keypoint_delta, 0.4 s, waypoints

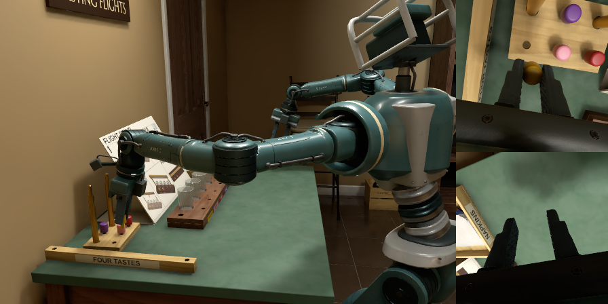R 204 350 1581, -30 95 7, 92 30 -25, 35. L -286 400 920, -25 97 6, 17 -1 98, 20. Base. Camera 488, -1 25 97, 100 3 0

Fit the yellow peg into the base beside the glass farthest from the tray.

R500500500 L587494525497501480504500520 B500500500
